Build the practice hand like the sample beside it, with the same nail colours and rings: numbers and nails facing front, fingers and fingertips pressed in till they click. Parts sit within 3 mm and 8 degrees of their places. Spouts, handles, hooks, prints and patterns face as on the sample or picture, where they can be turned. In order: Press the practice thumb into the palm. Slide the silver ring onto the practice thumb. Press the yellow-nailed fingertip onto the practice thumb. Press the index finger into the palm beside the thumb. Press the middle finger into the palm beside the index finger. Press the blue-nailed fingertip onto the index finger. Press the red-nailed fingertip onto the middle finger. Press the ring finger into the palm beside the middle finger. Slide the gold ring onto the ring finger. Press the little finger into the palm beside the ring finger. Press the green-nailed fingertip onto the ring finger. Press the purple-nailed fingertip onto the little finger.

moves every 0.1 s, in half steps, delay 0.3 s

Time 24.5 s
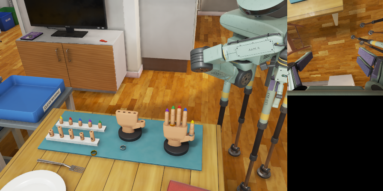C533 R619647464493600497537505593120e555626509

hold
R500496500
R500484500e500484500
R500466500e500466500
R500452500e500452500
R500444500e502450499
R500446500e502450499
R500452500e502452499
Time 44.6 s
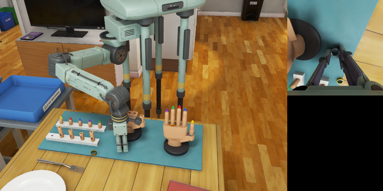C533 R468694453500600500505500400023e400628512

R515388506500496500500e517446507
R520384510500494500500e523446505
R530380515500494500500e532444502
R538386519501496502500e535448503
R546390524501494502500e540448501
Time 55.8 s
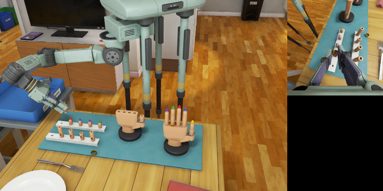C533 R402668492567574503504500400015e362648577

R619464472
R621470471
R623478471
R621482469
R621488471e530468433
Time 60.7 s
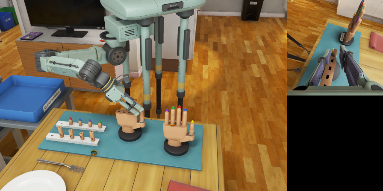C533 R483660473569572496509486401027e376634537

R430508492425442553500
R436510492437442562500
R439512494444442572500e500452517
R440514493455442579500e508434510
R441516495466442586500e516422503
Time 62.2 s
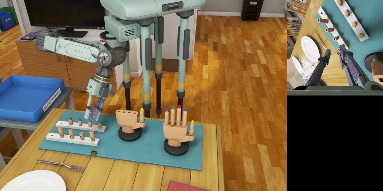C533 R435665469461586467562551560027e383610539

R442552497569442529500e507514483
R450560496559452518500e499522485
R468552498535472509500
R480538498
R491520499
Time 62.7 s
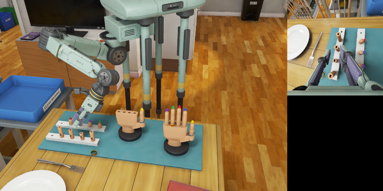C533 R418675468438577486497516599027e389607533

R496510499
hold
R500502500
hold
hold
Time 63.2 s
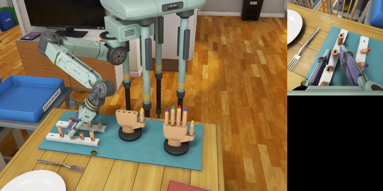C533 R413684468437577490485500599027e388611532

R500502500500500500473
R500504500
R500504500
hold
hold
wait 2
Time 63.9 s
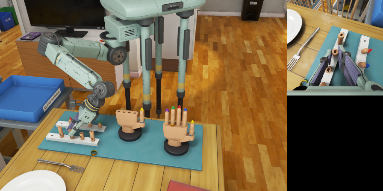C533 R413685468437577490485500599017e387611531

R501484502
R503464501495504498500
R511438501469522490500
R523424500440544480500e473504532
R535426503427560466500
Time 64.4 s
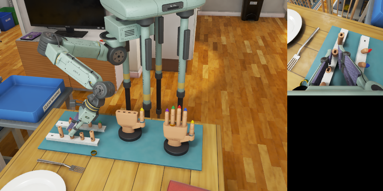C533 R413684468437577490485500599016e387611532

R544436504425566454500
R553444505434568442500
R557452506443566433500e467530533
R557460506454566423500e468530536
R561464506466566414500e464538538
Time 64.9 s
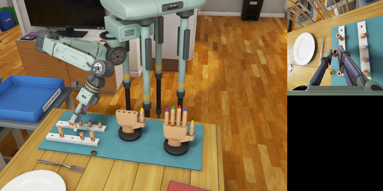C533 R420667468448581474527545585016e381611540

R560470507482564411500e469552526
R561472506495566406500e470566517
R561474506511566408500e479566505
R561476506525564411500e486576490
R566478507537564417500
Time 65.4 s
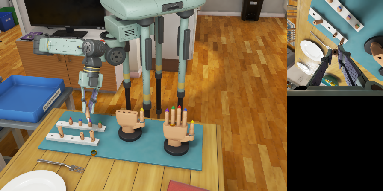C533 R435656470488592462591525532016e373620548

R568480508550564424500
R569480510562564434500
R572482511572566444500
R577488509580566456500e519486468
R580494511584566469500e526470464
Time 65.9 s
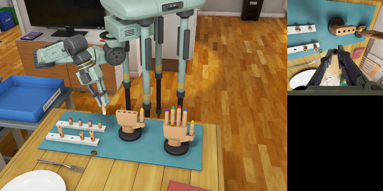C533 R451649472539589475584455471016e371636545

R581506508583564484500
R576520506579558496500
R555530500553538501500
R529530498523516500500
R512520498
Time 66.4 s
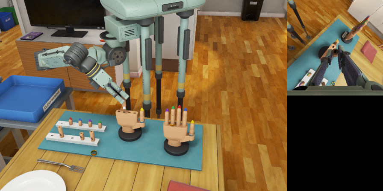C533 R471647475562578502532477408016e377632536

R506510498
R502504499
hold
hold
hold
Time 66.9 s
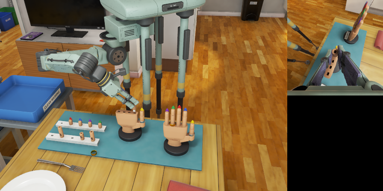C533 R479653474564576511516501401016e380631531

hold
R500504500499500503500
R501508502497500503500
R501514502
R500518500
R500514500
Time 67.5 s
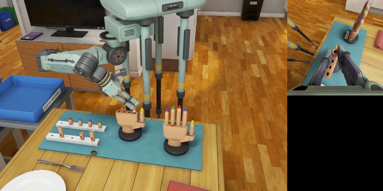C533 R479654474563577510516500401016e380631531

hold
hold
hold
hold
R498500501
hold
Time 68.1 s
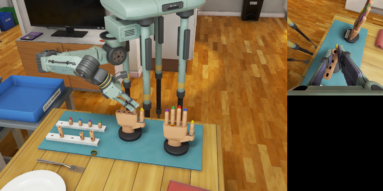C533 R479656475563577510516499401016e380632531

R497500499
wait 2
R498508501
R498516501e496500506
R498524501
R498524501
R498526501
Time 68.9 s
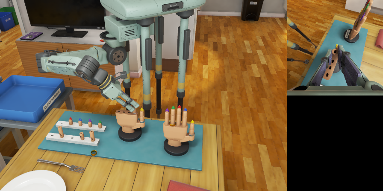C533 R479657475563577510516499401016e380633531

hold
hold
R500528500
R500530500
R500532500
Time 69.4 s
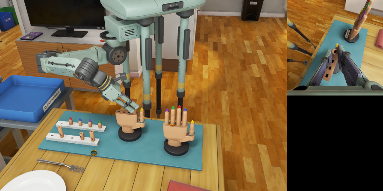C533 R479658475564576509516499401016e379634532

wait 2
R500520500
R500510500
R500504500
R500500500499500504510
R498498501
hold
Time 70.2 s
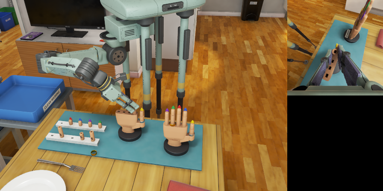C533 R479658475564577510516500401016e379634532

hold
hold
hold
hold
R495486498
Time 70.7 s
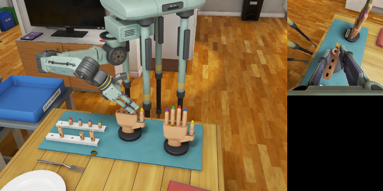C533 R479658475562578510516500401026e380633531

R486470496497498499503
R469456496480488498500
R454454495461474498500e480502528
R436468492438458504500e471512539
R423486492424446511500e466528548
R419504492420440525500e469526546
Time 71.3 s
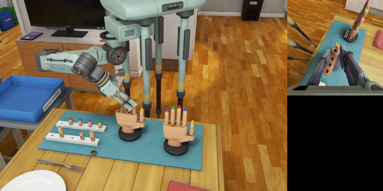C533 R476653474562578508519494402029e379631533

R423512491422438537500
R428516493429438552500
R432516494439440561500
R433518495451440572500e495464523
R435520495461438579500e500450519
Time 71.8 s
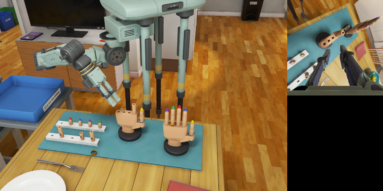C533 R457650472551584483563450441029e371636544

R437520496475440582500e509442508
R437522496487440587500e516436499
R437522496501440589500e525428492
R440522497513442587500
R440524497529442583500
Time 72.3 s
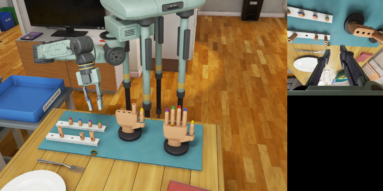C533 R440654471509593463600491503029e370629549

R436526499540440579500
R436530499554442570500e537454472
R434534499563442561500e535462473
R432538500572442549500
R432546500579442539500
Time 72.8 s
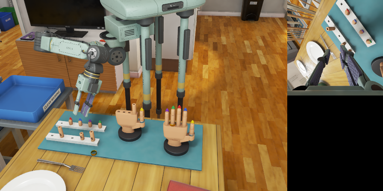C533 R424660470460586469565551556029e378613545

R439556500572450526500
R447562499562458515500
R464554500538476506500e498518488
R479538501e497510497
R492522501
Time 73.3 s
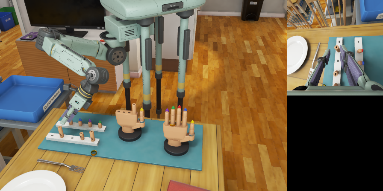C533 R407671470436576492508517598029e384609538

R496510499
hold
hold
hold
hold
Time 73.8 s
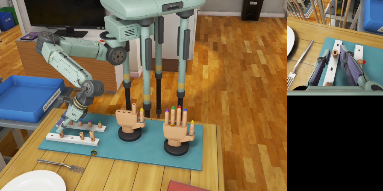C533 R401680470434576498497500600029e383613537

R503504501500500500471
R503506501
R503506501
hold
hold
hold
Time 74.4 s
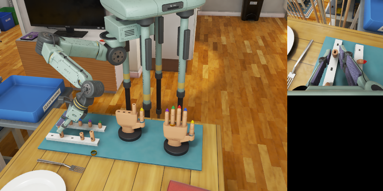C533 R402681470435576498497500600020e383613537

hold
R500484500
R503468501496502499500
R513446502471518495500
R530434500446536489500e493474530
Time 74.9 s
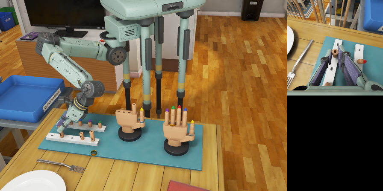C533 R402681470434576498497500600016e383613536

R546434503428552480500e490480533
R556442504424558469500e486492532
R559454505426560458500e478510533
R561458505431560447500e471522533
R559466505443560437500e467536533
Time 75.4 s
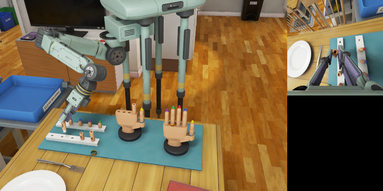C533 R409667471440578485525537590016e382608542

R557470506452560428500e464548531
R557472506464560419500e464558529
R559472505473558416500
R558474503487558413500
R558476503499558411500
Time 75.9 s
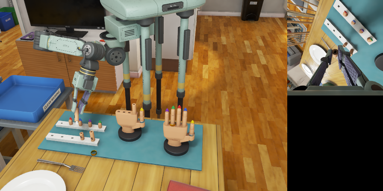C533 R424657472471589465584542535016e375614550

R559478505514558411500e484562503
R561478506525558413500e491550499
R564478508538558419500
R564478508547558429500
R566478507558560436500
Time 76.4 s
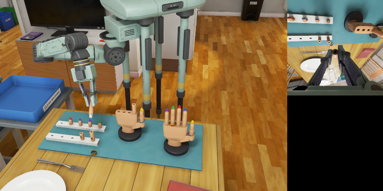C533 R439650474522591464594470482016e368631554

R568480508566558446500e512496473
R575484508574560458500
R578492507578558469500
R578506505578556480500
R567518505568548489500
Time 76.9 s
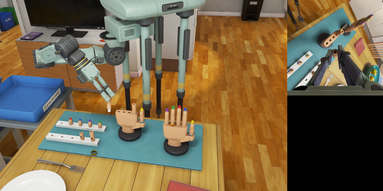C533 R456645476558580484543453423016e369636549

R547524501543530496500
R527526499
R510518499502502499500e501500497
R504510499
R502502499
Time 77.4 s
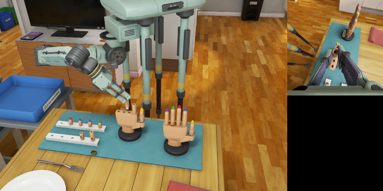C533 R472648476565576502504500400016e375629540

R500502500500500500500
hold
hold
hold
R499502498498502501500
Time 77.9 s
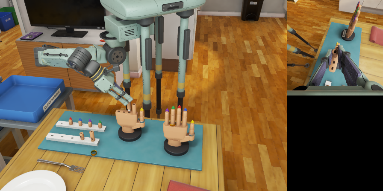C533 R473650476565576502504500400016e375629539

R499508498
R499514498
R500520500
hold
R500506500
hold
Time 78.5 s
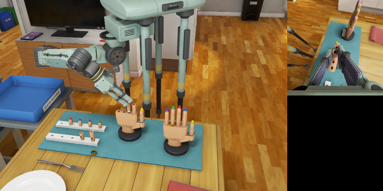C533 R473651476565576501503499400016e375630540

R500500500501500502500
hold
hold
R500508500
R500516500
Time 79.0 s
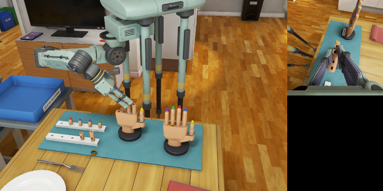C533 R473653476565576501503500400016e375631540

R500522500
R500520500
R500528500
R500532500
R500534500501500504500
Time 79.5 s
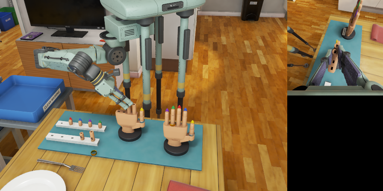C533 R473655476565576501503499400016e374632540

hold
hold
hold
R502520499
R502510499
R502504499
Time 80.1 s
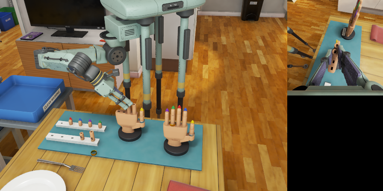C533 R473655476566575501502499400016e374633540

R500500500501500502510
hold
R500498500
hold
hold
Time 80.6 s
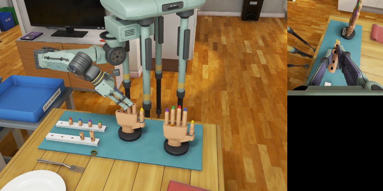C533 R473655476565576501502500400018e374632540

hold
R493486498
R485474499e499482509
R473468501500500500503e495482516
R458478508
R431496513500502500500
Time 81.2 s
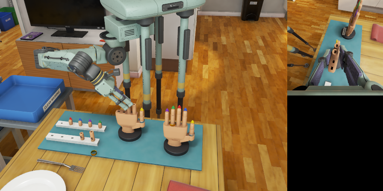C533 R473654476565576501502500400026e374632540

R403516520500504500500
R390532525501506502500
R380544526501506502500
R383552528501506502500e470540584
R384556527501506502500
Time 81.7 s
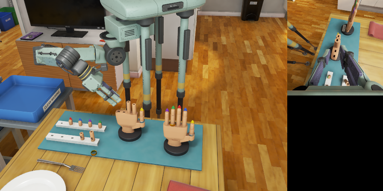C533 R459650478565576500501499400029e370632549

R391560527501506502500
R395566526501506502500
R401576525501506502500
R420578521503504501500e497542552
R454576514e499532534
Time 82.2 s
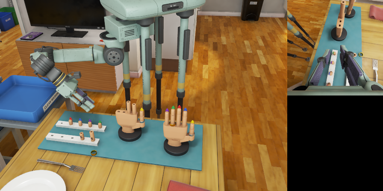C533 R429663485564576496495499400029e363644570

R486568507501502502500e501528516
R507554502
R513534500
R510520499
R506512498
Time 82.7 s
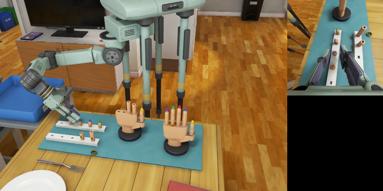C533 R413682490564576494491500400029e362655581

hold
hold
hold
R500500500500500500471
R500502500
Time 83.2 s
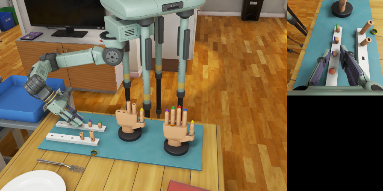C533 R415688490564577494491500400029e362658581

hold
hold
hold
hold
hold
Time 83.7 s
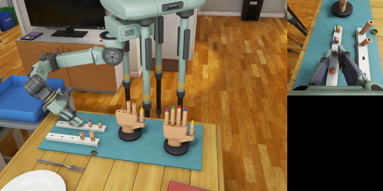C533 R415688490564577494491500400016e362658581

R500486500
R504466499
R521438495
R543420490
R564410484e499442460
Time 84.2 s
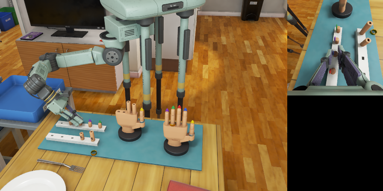C533 R415686490564577494491500400015e362658581

R580410481
R590414480
R596420478
R598424477
R600428476
